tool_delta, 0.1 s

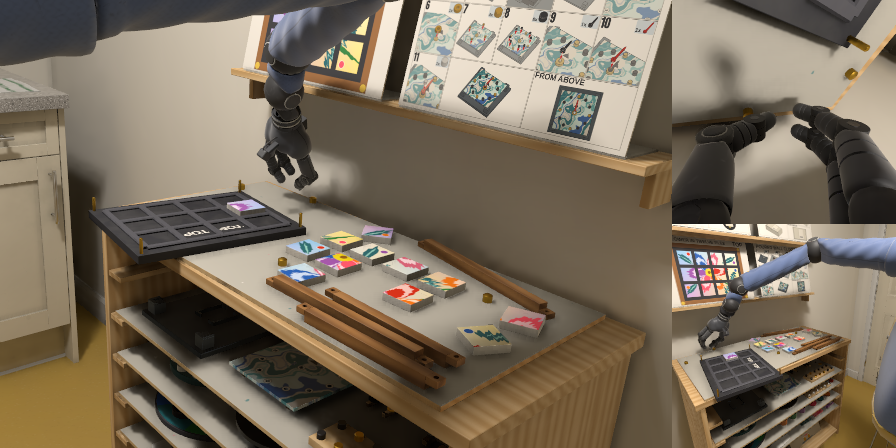R -69 430 1532, 6 81 58, -76 -34 56, 20, tips 0 -22 177, 15 21 178, -15 21 178. Base. Camera 493, 2 33 94, 100 -7 0

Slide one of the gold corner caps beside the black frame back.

R490461489489496489501t500500500i500500500m500500500 B500500500
